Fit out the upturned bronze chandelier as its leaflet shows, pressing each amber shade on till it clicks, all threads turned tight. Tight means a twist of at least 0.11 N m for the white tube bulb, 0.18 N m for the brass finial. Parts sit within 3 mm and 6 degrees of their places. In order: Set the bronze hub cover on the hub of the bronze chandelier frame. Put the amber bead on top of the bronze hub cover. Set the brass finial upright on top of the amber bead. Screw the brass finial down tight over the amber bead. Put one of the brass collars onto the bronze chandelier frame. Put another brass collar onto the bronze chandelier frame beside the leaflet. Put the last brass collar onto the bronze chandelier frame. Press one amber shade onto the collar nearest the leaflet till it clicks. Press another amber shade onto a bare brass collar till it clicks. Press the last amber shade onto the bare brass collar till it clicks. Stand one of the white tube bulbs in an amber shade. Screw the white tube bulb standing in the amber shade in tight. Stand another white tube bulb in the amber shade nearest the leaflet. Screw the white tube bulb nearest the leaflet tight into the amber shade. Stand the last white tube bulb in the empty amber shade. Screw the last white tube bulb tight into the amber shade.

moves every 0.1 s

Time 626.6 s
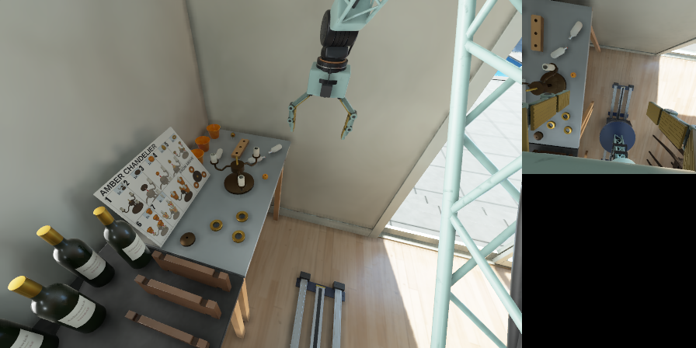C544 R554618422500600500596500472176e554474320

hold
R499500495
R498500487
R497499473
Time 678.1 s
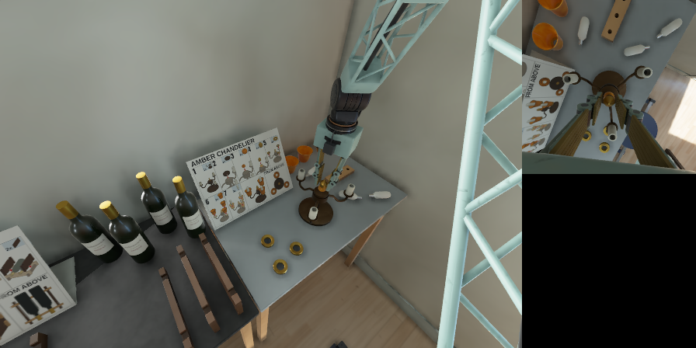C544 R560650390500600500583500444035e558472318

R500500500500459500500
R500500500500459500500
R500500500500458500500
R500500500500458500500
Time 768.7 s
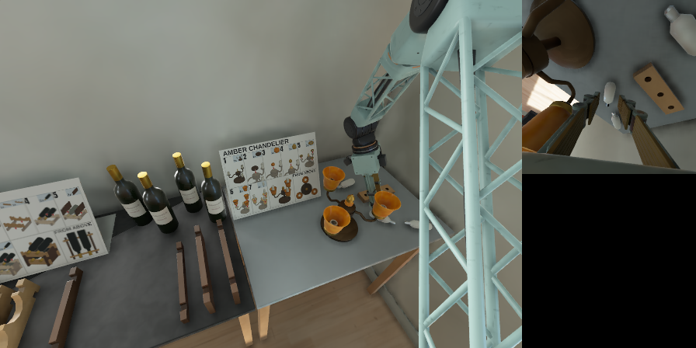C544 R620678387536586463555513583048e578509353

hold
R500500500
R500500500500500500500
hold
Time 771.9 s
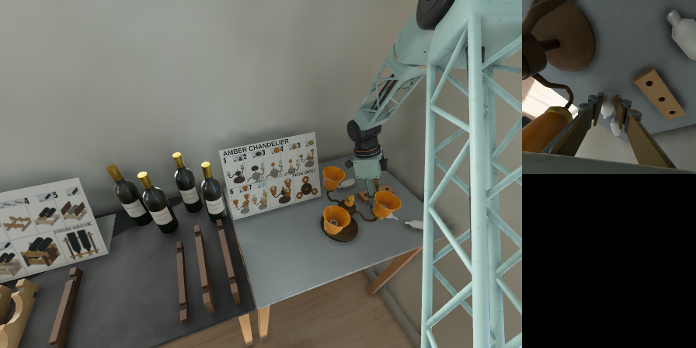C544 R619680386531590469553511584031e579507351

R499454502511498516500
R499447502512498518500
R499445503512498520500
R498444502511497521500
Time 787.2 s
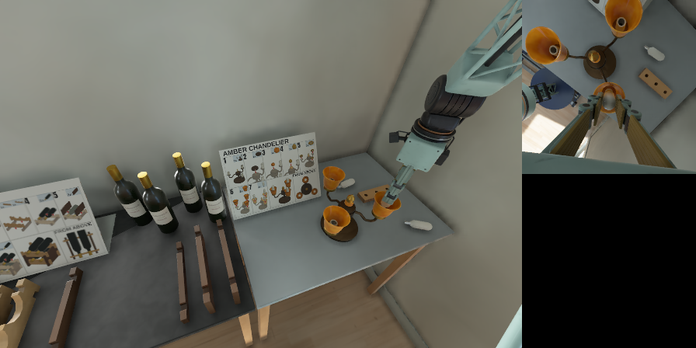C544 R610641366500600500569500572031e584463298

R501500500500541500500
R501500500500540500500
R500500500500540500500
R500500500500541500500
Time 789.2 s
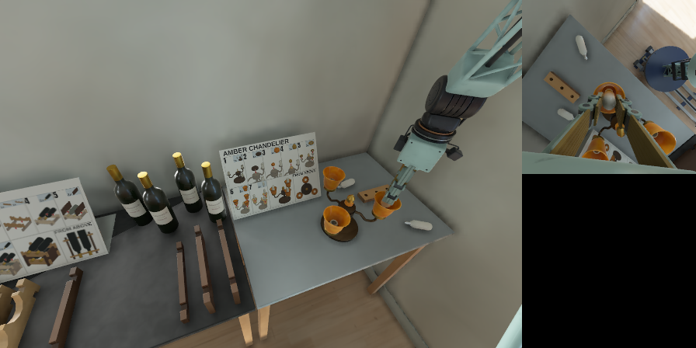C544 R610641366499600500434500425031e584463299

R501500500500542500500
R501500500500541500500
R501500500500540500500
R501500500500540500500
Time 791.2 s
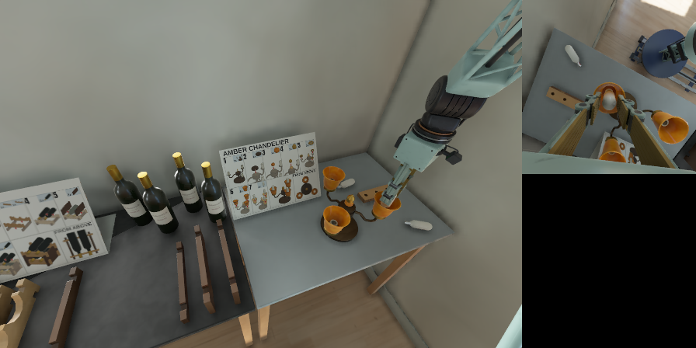C544 R610641366499600500426500432041e584464299

R500500500500458500500
R500500500500458500500
R500500500500458500500
R500500500500457500500
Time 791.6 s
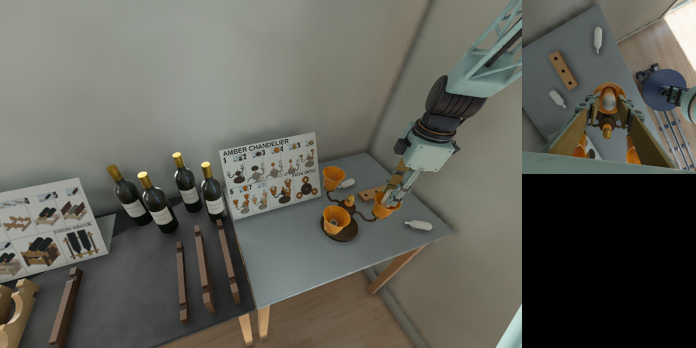C544 R610641366499600500480500402041e584464299

R500500500500457499500
R500500500500458499500
R500500500500458500500
R500500500500458500500
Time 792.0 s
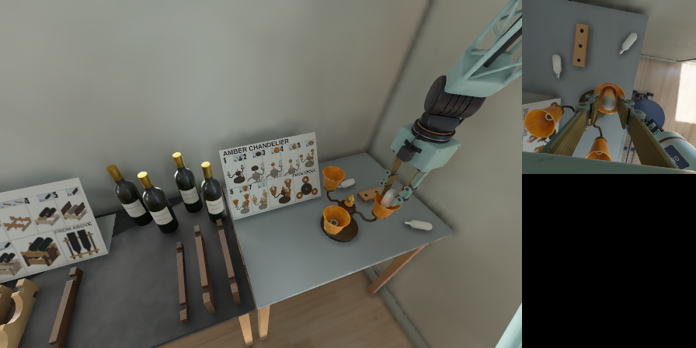C544 R610641366500600500541500409041e584464299

R500500500500458500500
R500500500500458500500
R500500500500458500500
R500500500500458500500
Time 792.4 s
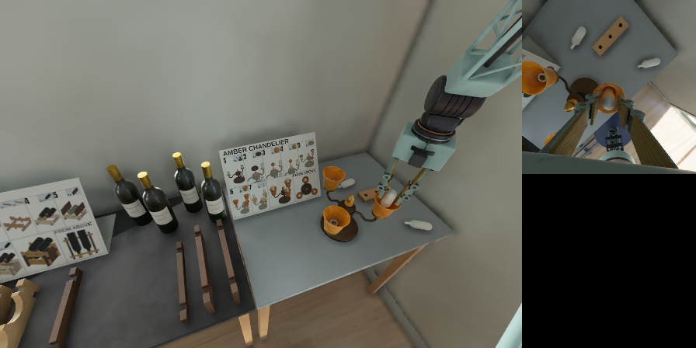C544 R610641366500600500587500450041e584464299

R500500500500457500500
R500500500500458500500
R500500500500459500500
R500500500500459500500
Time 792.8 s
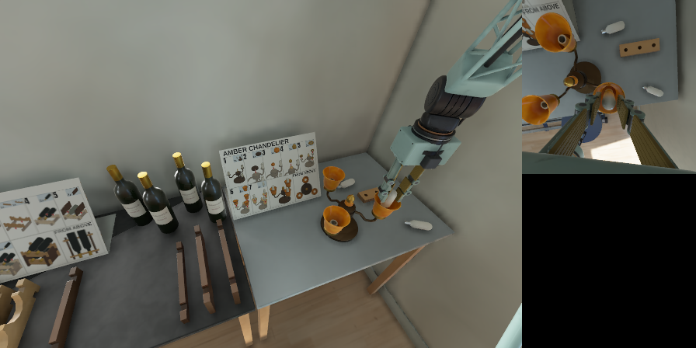C544 R610641366500600500599500510041e584464299

R500500500500459500500
R500500500500460499500
R500500500500460499500
R500500500500459500500
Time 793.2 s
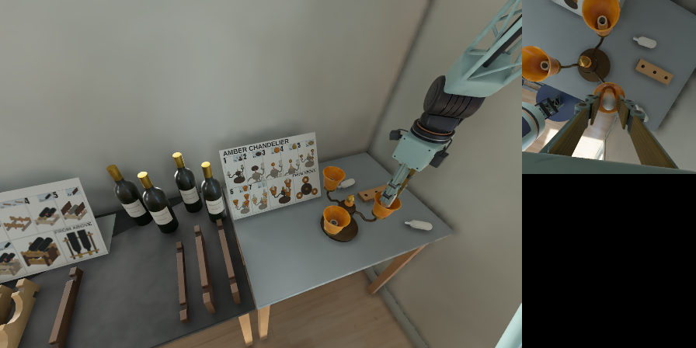C544 R610641366501600500576499565041e584463299

R500500500500459500500
R500500500500460500500
R500500500500460500500
R501500500500462500500
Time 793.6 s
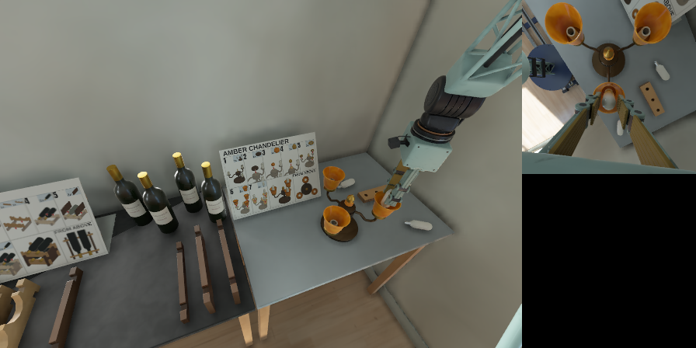C544 R610641366500600500526500596041e584463299

R500500500500476500500
R500500500500491500500
hold
R500500500500501500487
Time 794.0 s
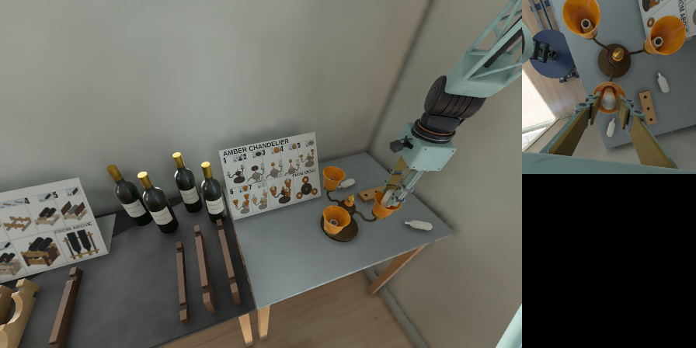C544 R610641366500600500512500599041e584463299

hold
R500500500500500500500
hold
R500500500500503500500
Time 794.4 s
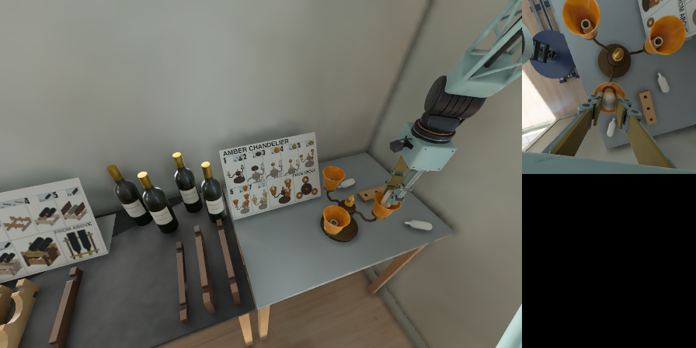C544 R610641366500600500513500599031e584463299

R500500500500517500500
R500500500500532500495
R500500500500540500500
R500500500500541500500
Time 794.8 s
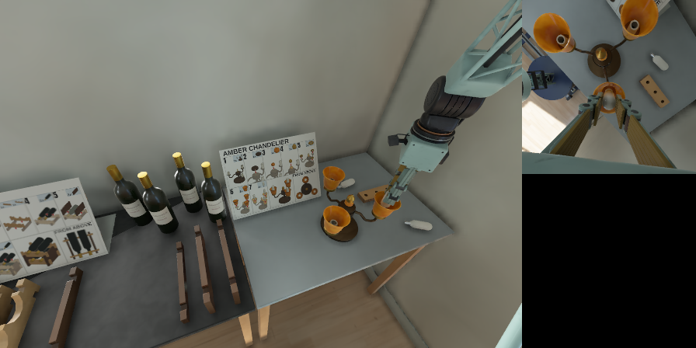C544 R610641366501600500556500583031e584463299

R500500500500540500500
R500500500500540500500
R500500501500541500500
R500500501500541500500
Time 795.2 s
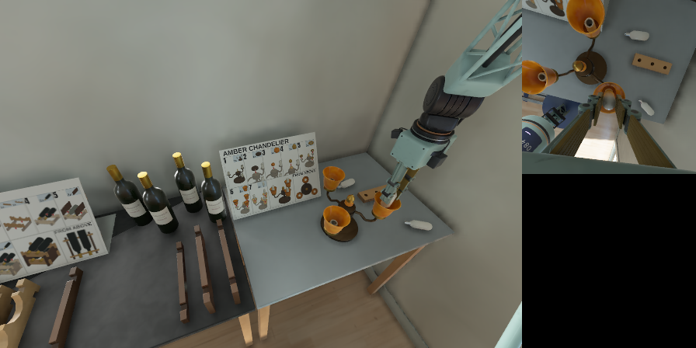C544 R610641366501600500593500537031e584464299

R501500500500541500500
R501500500500541500500
R501500500500541500500
R500500501500541500500
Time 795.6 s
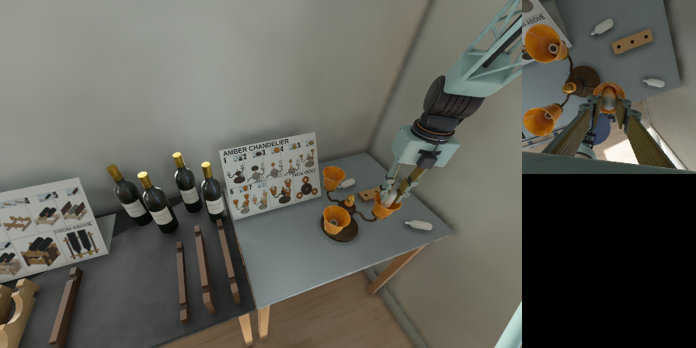C544 R610641366500600499597500477031e584464299

R500500501500542500500
R501500500501543500500
R501500500501543500500
R501500500500542500500
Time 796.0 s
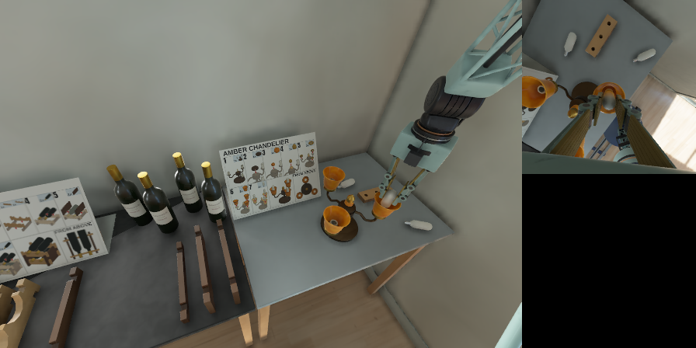C544 R610641366500600500565500424031e584464299

R501500501500542500500
R501500500500542500500
R501500500500542499500
R501501500500543500500
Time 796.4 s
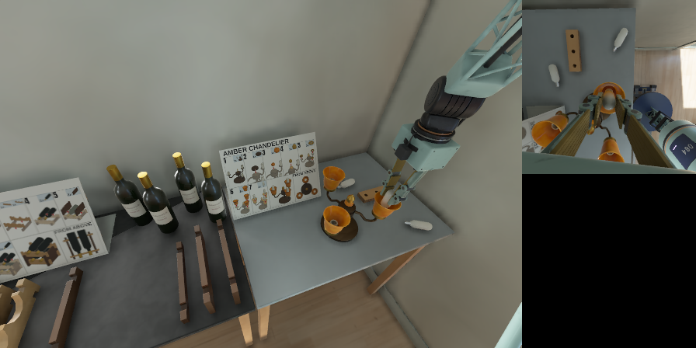C544 R610641366500600500509500400031e584464299

R501501500500543500500
R501501500500542500500
R501501500500542499500
R501501500500542500500
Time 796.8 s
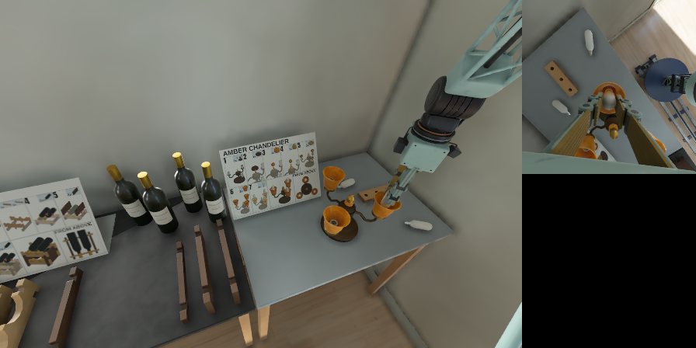C544 R610642366499600500448500414031e584464299

R501501500500542500500
R501501500500542500500
R501501500500541500500
R501501500500541500500
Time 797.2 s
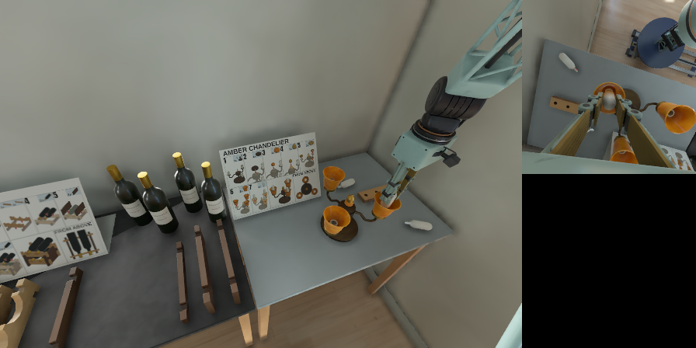C544 R610642367499600501408500460031e584464299

R501501500499541500500
R501501500499541500500
R500501500500533500500
R500500500500517500500
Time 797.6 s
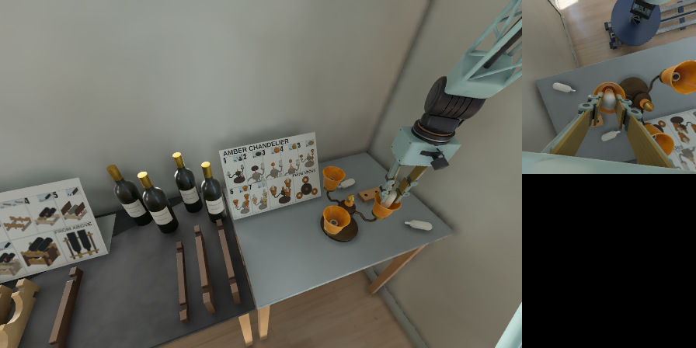C544 R610642367500600500401500511031e584464299

hold
hold
R501500499500500500510
hold
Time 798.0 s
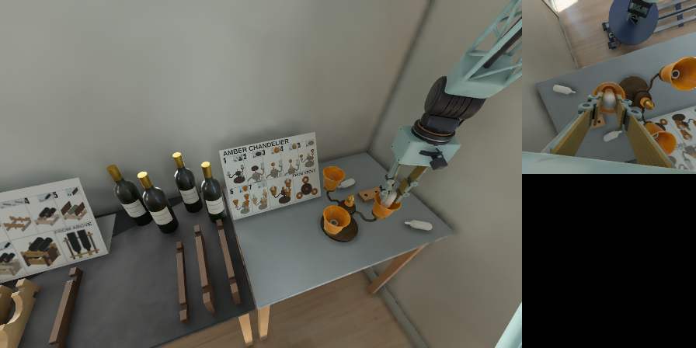C544 R610642366499600500401499512031e584464299

hold
R500500500
R499501500500498500500
R500500500500485500500
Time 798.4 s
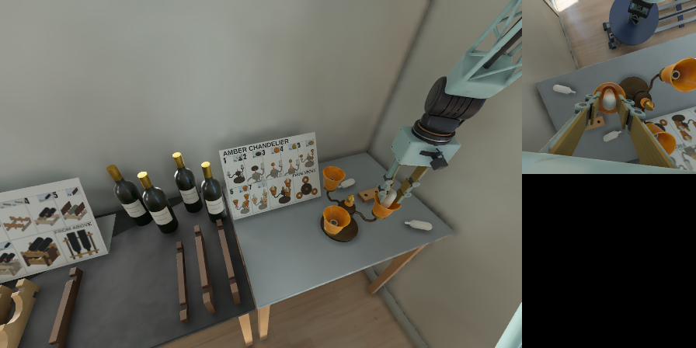C544 R610642366500600500400500509041e584464299

R500500500500469500500
R500500500500461500500
R500500500500459500500
R500500500500459500500
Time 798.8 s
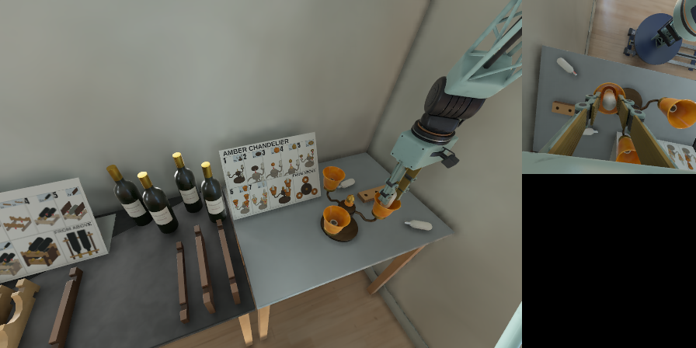C544 R610642366500600500411500454041e584464299

R500500500500459500500
R500500500500458500500
R500500500500458500500
R500500500500458500500
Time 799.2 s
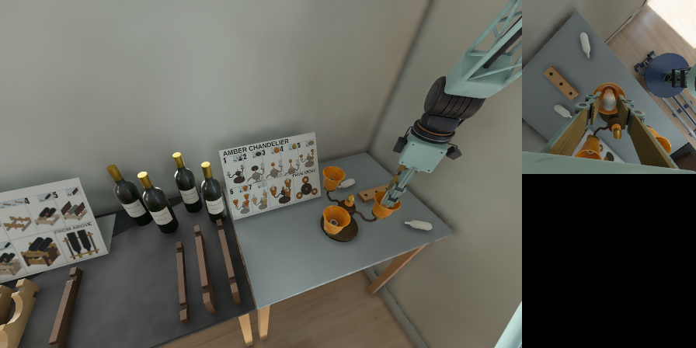C544 R610642366500600500455500411041e584464299

R500500500500458500500
R500500500500458500500
R500500500500458500500
R500500500500457500500
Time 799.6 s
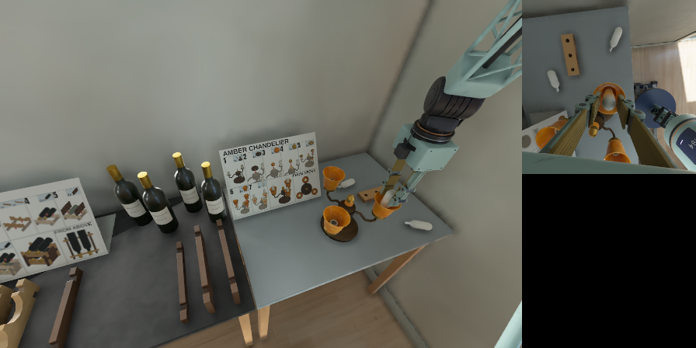C544 R610642366500600500515500401041e584464299

R500500500500457500500
R500500500500458500500
R500500500500458500500
R500500500500458500500
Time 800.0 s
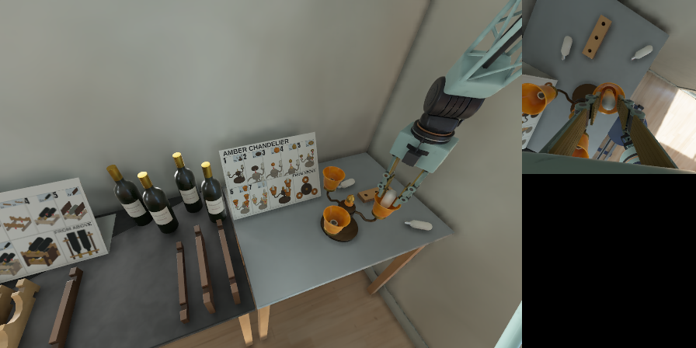C544 R610642366500600500571500429041e584464299

R500500500500458500500
R500500500500458500500
R500500500500458500500
R500500500500458500500
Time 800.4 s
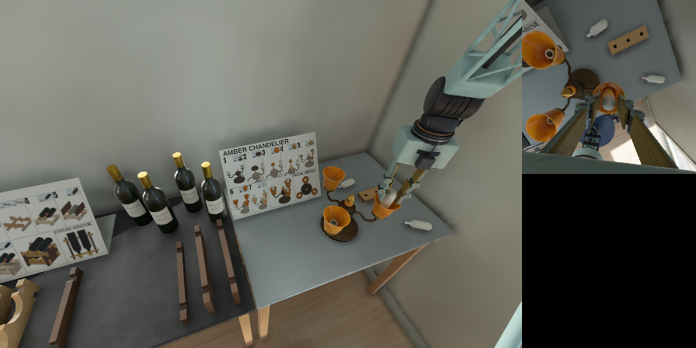C544 R610642366500600500599500484041e584464299

R500500500500459500500
R500500500500459500500
R500500500500459500500
R500500500500459500500
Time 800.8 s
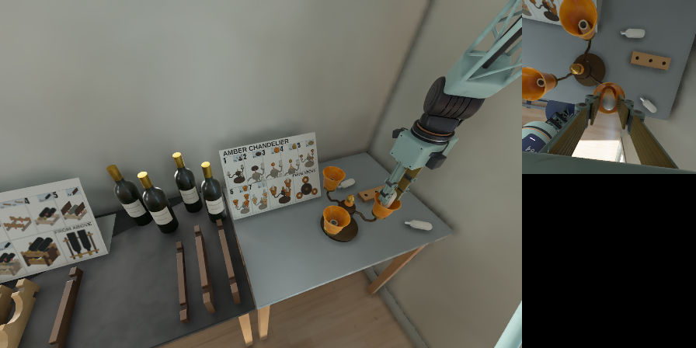C544 R610642366500600500590500543041e584464299

R500500500500460500500
R500500500500460500500
R500500500500459500500
R500500500500459500500
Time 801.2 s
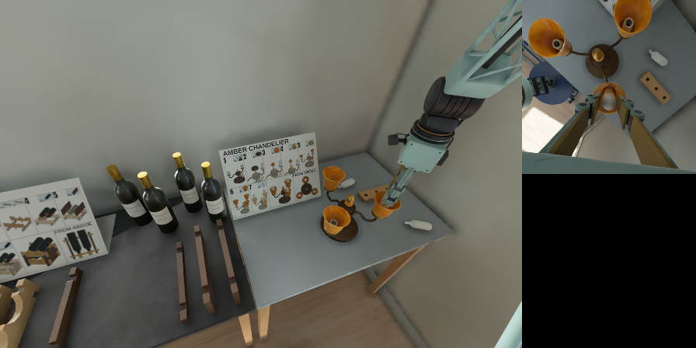C544 R610642366500600500550500587041e584464299

R500500500500460500500
R500500500500466500500
R500500500500481500500
hold
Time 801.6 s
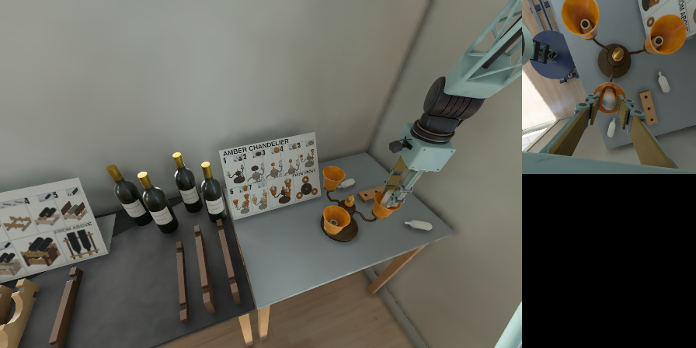C544 R610642366500600500512500599041e584464299

hold
R500500500500501500487
hold
hold
hold
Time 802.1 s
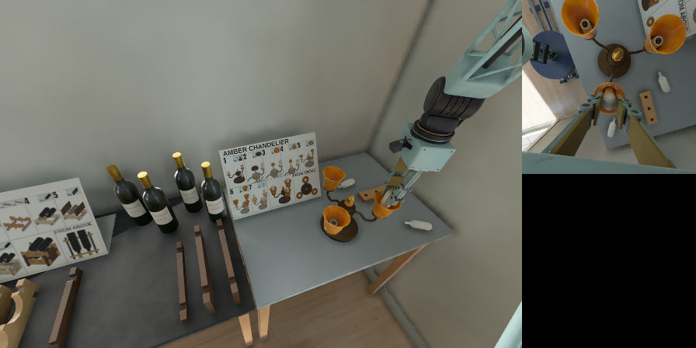C544 R610642366500600500513500599031e584464299

hold
hold
R500500500500506500495
R500500500500521500500
R500500500500535500500
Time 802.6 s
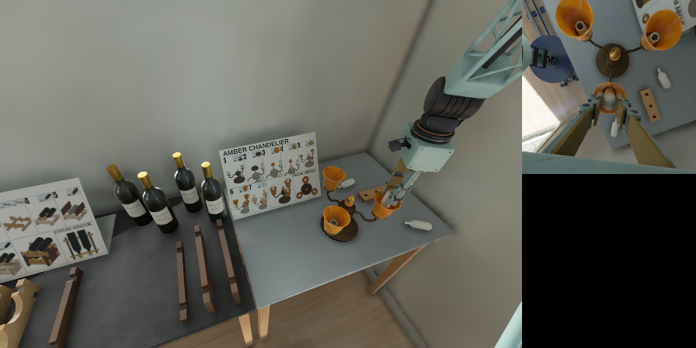C544 R610642366500600500526500597031e584464299

R500500500500540500500
R500500500500541500500
R500500500500541500500
R500500500500541500500
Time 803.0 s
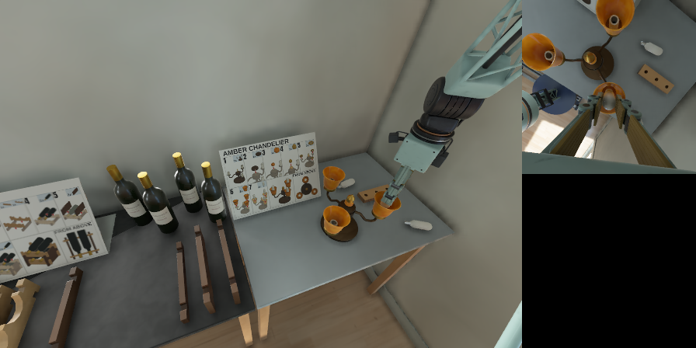C544 R610642366500600500576500565031e584464299

R500500500500541500500
R500500500500540500500
R500500500500540500500
R501500500500541500500
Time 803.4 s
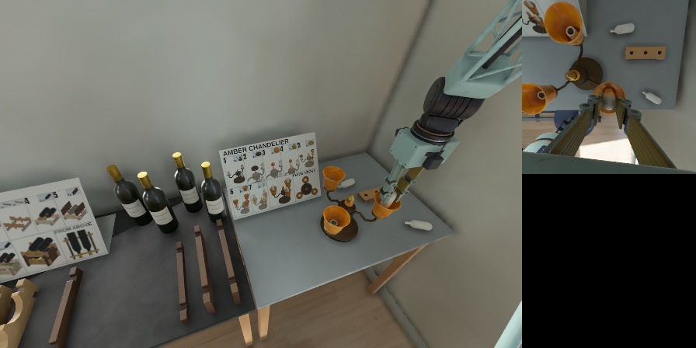C544 R610642366500600500599500511031e584464299

R501500500500542500500
R500500501500542500500
R500500501500542500500
R501500500500542500500
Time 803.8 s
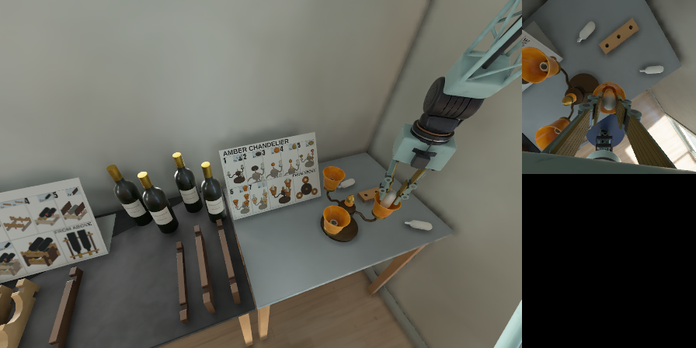C544 R610642366500600500587500451031e584464300

R501500500500542500500
R501500500500542500500
R501500500500543500500
R501500500500543500500
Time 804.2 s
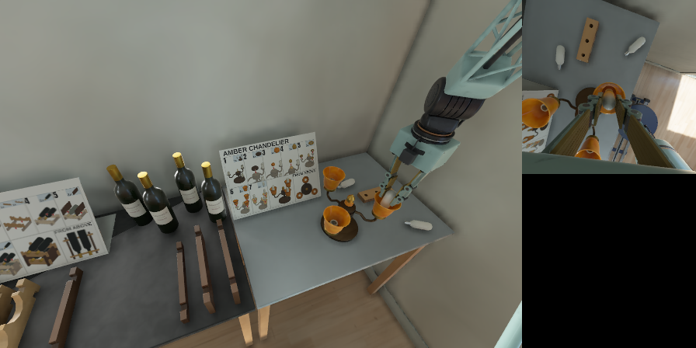C544 R610642366500600500541500409031e584464300

R501500500500542500500
R501500500500542500500
R501500500500542500500
R501500500500542500500
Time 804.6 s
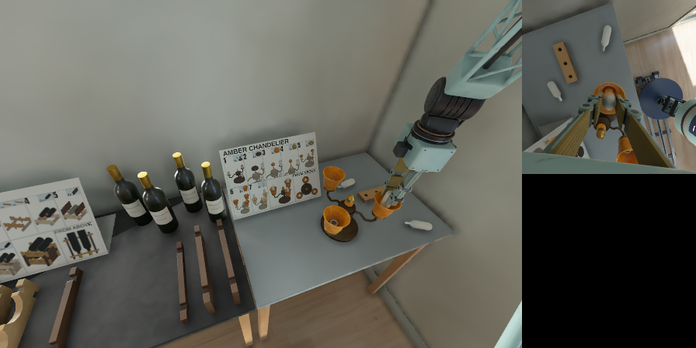C544 R610642366499600500480500402031e584464299

R501500500500543500500
R501500500500543500500
R501500500500543500500
R501500500499542500500
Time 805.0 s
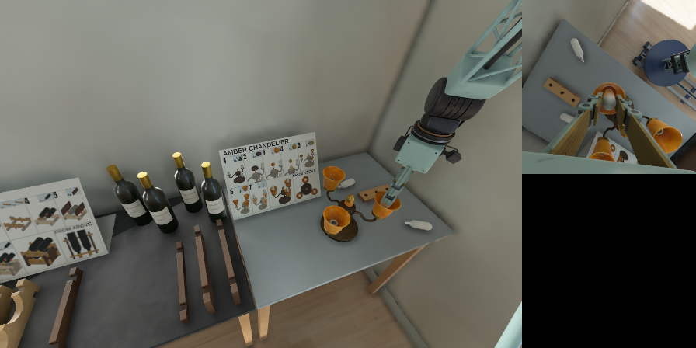C544 R610642366499600500427500432031e584464299

R500500501500542500500
R500500501500542500500
R500500501500542499500
R500500501500542500500
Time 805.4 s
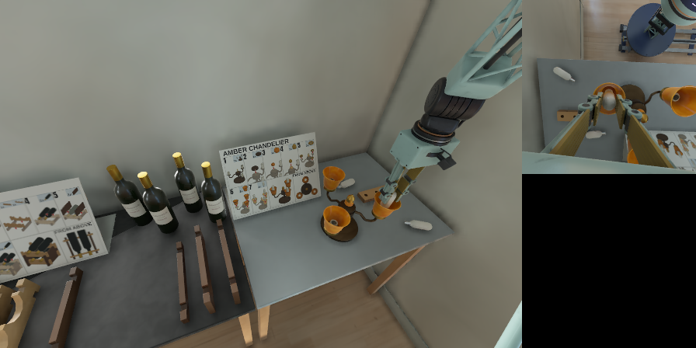C544 R610642366499600500401499485031e584464300

R500500500500530500500
R501500500500514500500
R500500500
hold
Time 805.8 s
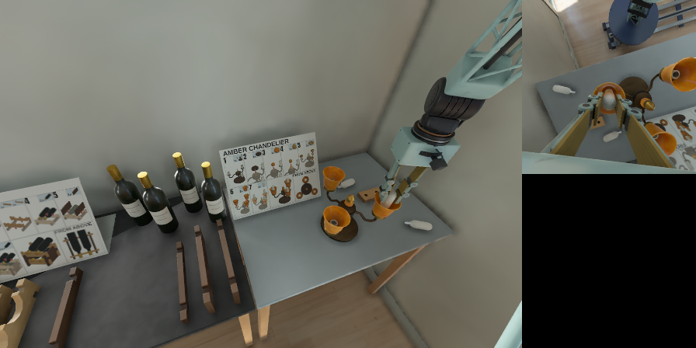C544 R610642366499600500401499512031e584464300

R500500500500501500512
hold
hold
hold
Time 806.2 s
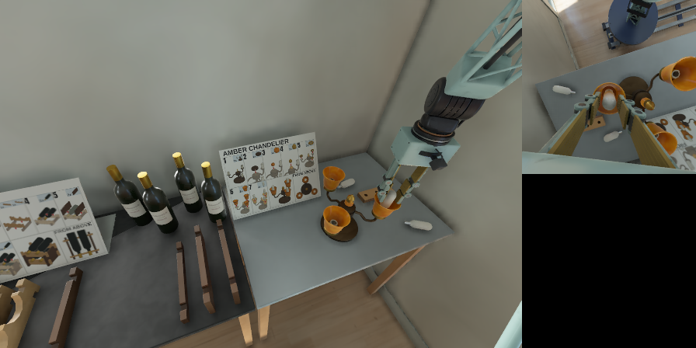C544 R610642366499600500401499512043e584464300

hold
hold
R500490500
R500481500
R500474500
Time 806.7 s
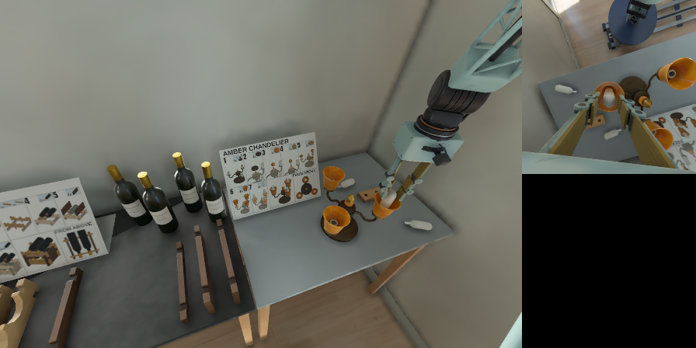C544 R610637367500600500401500513043e583462297

R500473500500499500500
R500473501501494500500
R500475503503488500505
R500477510504480500500
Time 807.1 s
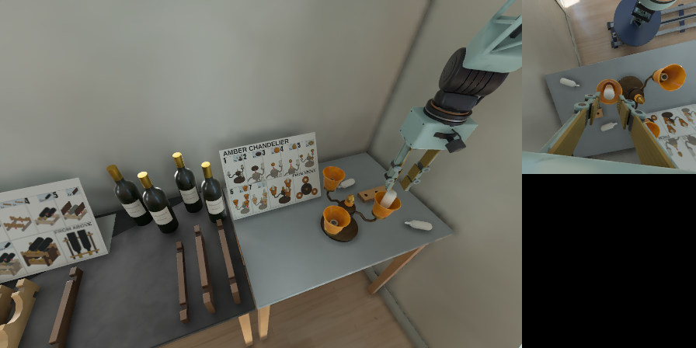C544 R610626367500600503400500500043e580458289

R500480516505473500500
R500492526505469501500
R500507533505468502500
R501523540505468503500
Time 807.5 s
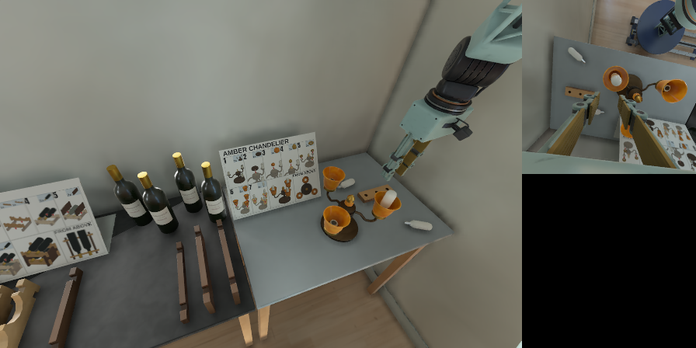C544 R610624379495600509410500456048e581458290

R500532542505469503500
R501537544505470504500
R500539545506470505500
R501539544506470506500
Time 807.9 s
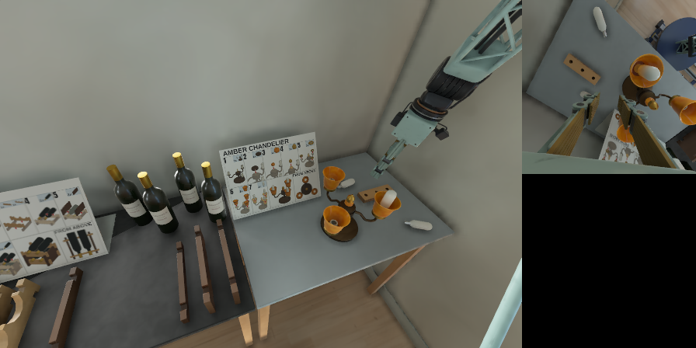C544 R610639397485598509439498421048e590471309

R501539543506470506500
R501539542506471508500
R501538540506471509500
R501537539505473509500
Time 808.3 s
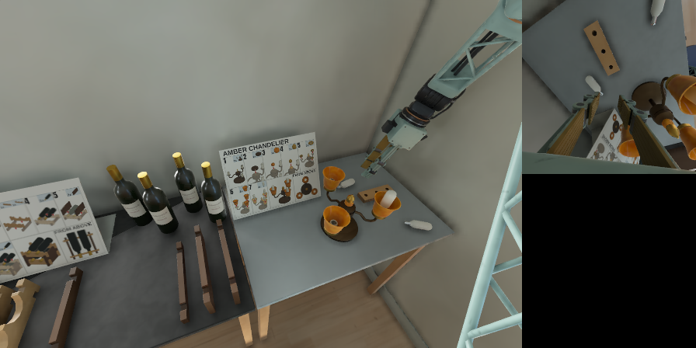C544 R611655414470595504479497402048e600490330

R500536536504474509500
R501534531503475509500
R501534528502476509500
R500533524501477509500
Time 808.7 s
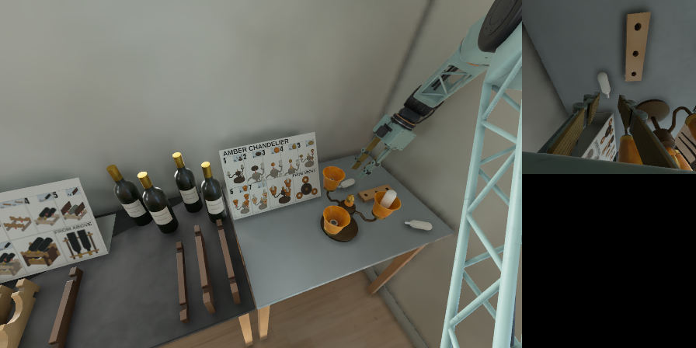C544 R611668427459591492516498401048e608515348

R500532519500477508500
R501531514499478507500
R501523508500484505500
R501515503500490503500
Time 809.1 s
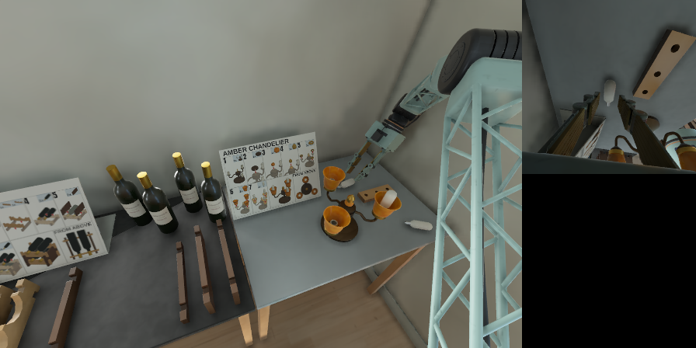C544 R611679432455587477544499410048e611539360

R500506499
R500503500
hold
hold
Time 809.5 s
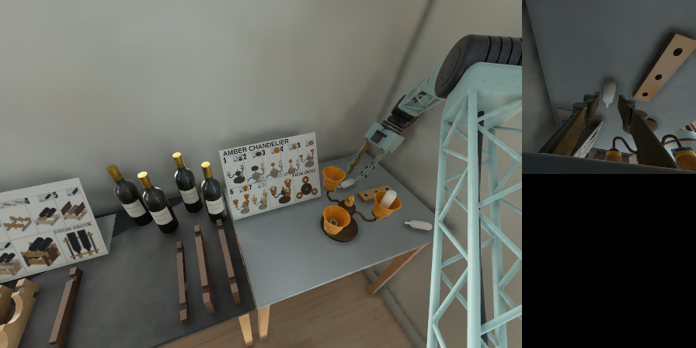C544 R612680432455586477545500411048e612541362

R500508500500500500500
R499514500
R499520500
R499520499
